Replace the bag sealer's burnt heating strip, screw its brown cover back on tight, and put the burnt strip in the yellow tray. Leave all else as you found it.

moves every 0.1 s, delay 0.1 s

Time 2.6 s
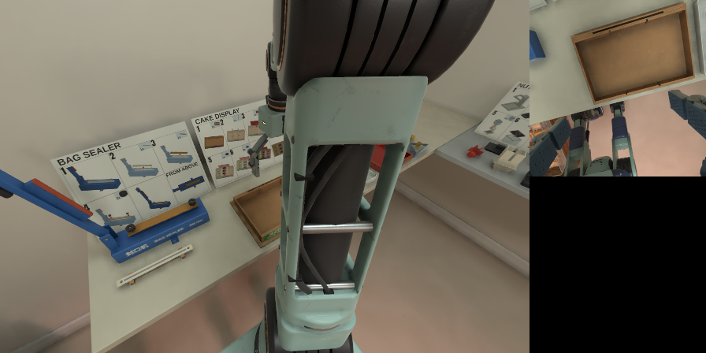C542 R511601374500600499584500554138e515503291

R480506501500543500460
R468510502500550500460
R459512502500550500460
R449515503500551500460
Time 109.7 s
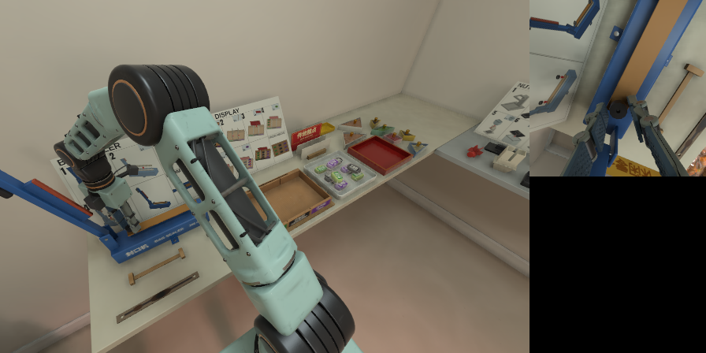C542 R396642350497600498596502472033e469530319

R500500499501474500500
R500500500502453500500
R500500500502443500500
R500500500502440501500e510507517
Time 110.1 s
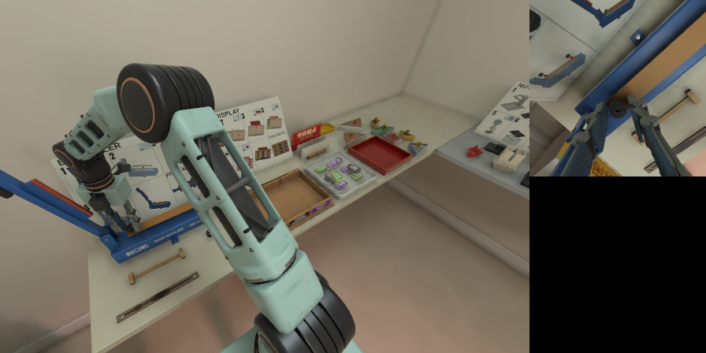C542 R396642350497600499598503519033e470530321

R500500500501440501500
R501500501501441500500
R500501500502440500500
R499500500502439501500
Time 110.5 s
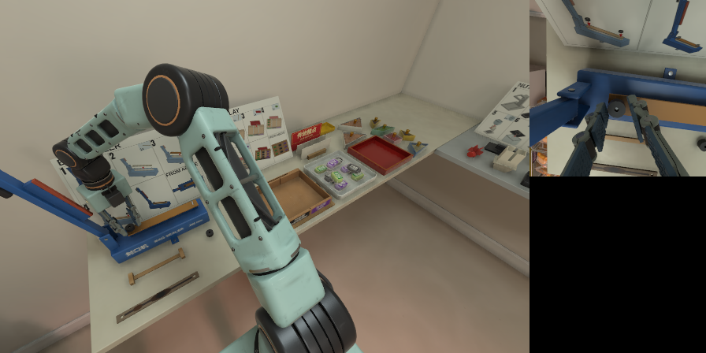C542 R396641350498600499536502593033e475534329

R500500499502439501500e510510517
R500500500502441501500
R500501500501441501500
R500500500501440500500
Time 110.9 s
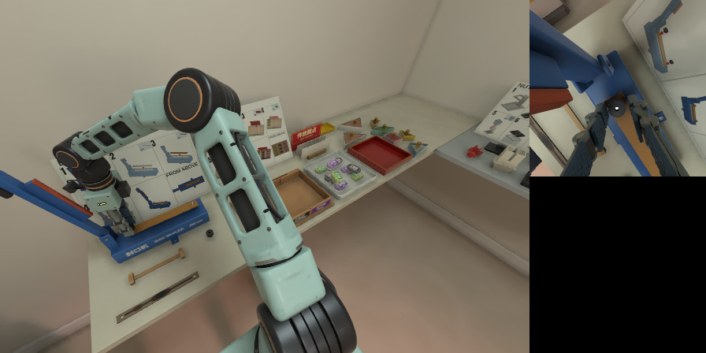C542 R396642350497600499459500591033e478538334

R500500500502441500500
R500500499502440501500e507513514
R501500500502440501500
R500500501502440501500
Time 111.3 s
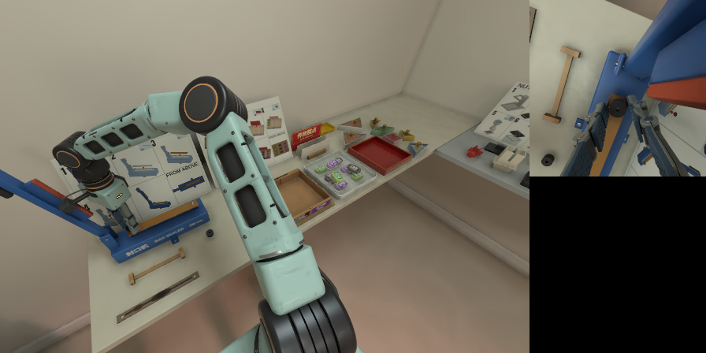C542 R396642350497600498403498525033e480543340

R500501499501441501500
R500500499501440501500e505516512
R500500500502440501500
R500500500502445501467
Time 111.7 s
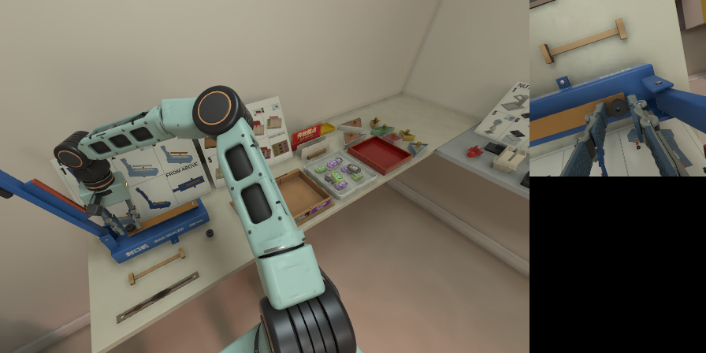C542 R396641350497600498420496440033e483549345

R500500500501465500500e502510506
R500501500501488500500
hold
hold
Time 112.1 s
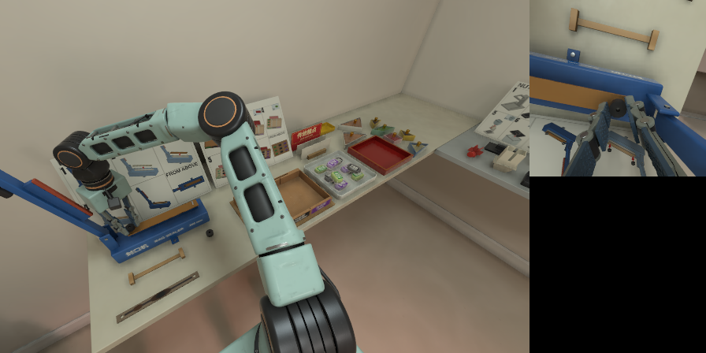C542 R396641350497600499452497412025e484552348

hold
R500500501500505500500
R500500501499525499500
R500501501498547499500
